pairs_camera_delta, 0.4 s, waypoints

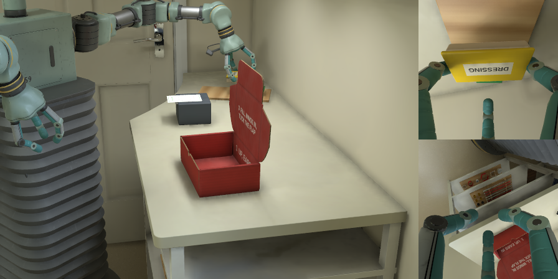R -377 0 1292, 26 72 64, 55 -66 52, 35, tips 0 -26 146, 22 13 146, -22 12 146. L 125 -257 2154, 37 88 28, -32 -16 93, 94, tips 0 64 146, 50 -33 147, -36 -21 146. Base. Camera 641, 0 -93 -37

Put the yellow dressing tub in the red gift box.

R: position x=+0 y=+0 z=+0 thumb thumb_x=+0 thumb_y=+0 thumb_z=+0 index index_x=+0 index_y=+0 index_z=+0 middle middle_x=+0 middle_y=+0 middle_z=+0 | L: position x=-39 y=+4 z=-100 rotation rx=+0.2 ry=+9.7 rz=+4.0 grip=-7 thumb thumb_x=+0 thumb_y=-2 thumb_z=+1 index index_x=-2 index_y=+7 index_z=+1 middle middle_x=-10 middle_y=-6 middle_z=+1 | base forward=+0 left=+0 turn_left=+0.0
